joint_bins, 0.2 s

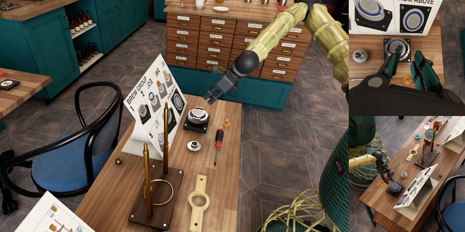R joints 146 70 32 140 67 73 90, 581 -365 156, 47 -19 -86, -37 -93 0, 32. Torso joints 499. Camera 613 496 718, 12 -77 -63, -98 -17 3

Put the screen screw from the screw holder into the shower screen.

141 156 126 127 154 127 49 72 129
